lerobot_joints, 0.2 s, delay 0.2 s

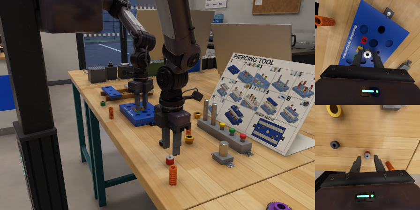R joints 66 101 -124 123 -35 -23 -79, 181 -398 53, 0 0 -100, -4 -100 0, 38. L joints 75 4 -119 95 -61 -17 103, 317 -19 42, 0 0 -100, 97 22 0, 32. Torso joints 908. Base. Camera -219 -888 403, 55 77 -33, 81 -58 -1
{"right_j1.pos": 65.7, "right_j2.pos": 100.6, "right_j3.pos": -124.0, "right_j4.pos": 122.8, "right_j5.pos": -34.8, "right_j6.pos": -23.2, "right_j7.pos": -79.4, "right_grip.pos": 35, "left_j1.pos": 75.3, "left_j2.pos": 4.5, "left_j3.pos": -119.4, "left_j4.pos": 94.8, "left_j5.pos": -60.8, "left_j6.pos": -17.1, "left_j7.pos": 102.7, "left_grip.pos": 29, "t1.pos": 907.7, "forward.pos": 0.0, "left.pos": 0.0, "turn_left.pos": 0.0}

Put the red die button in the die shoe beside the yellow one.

{"right_j1.pos": 64.8, "right_j2.pos": 98.5, "right_j3.pos": -125.2, "right_j4.pos": 121.8, "right_j5.pos": -32.5, "right_j6.pos": -24.3, "right_j7.pos": -79.1, "right_grip.pos": 35, "left_j1.pos": 75.3, "left_j2.pos": 4.4, "left_j3.pos": -119.4, "left_j4.pos": 94.6, "left_j5.pos": -60.7, "left_j6.pos": -17.1, "left_j7.pos": 102.7, "left_grip.pos": 34, "t1.pos": 907.5, "forward.pos": -0.1, "left.pos": 0.0, "turn_left.pos": 0.0}
